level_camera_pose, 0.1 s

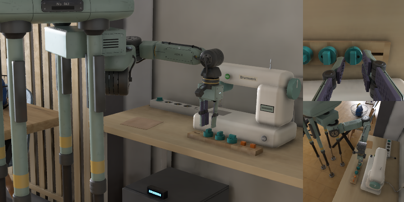R 227 514 1795, 0 100 1, -74 -1 67, 30. Base. Camera 589, 0 24 97, 100 -1 0
R557628699500600501426499567030 B500500500

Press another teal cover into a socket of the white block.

R557628699500600501426500567030
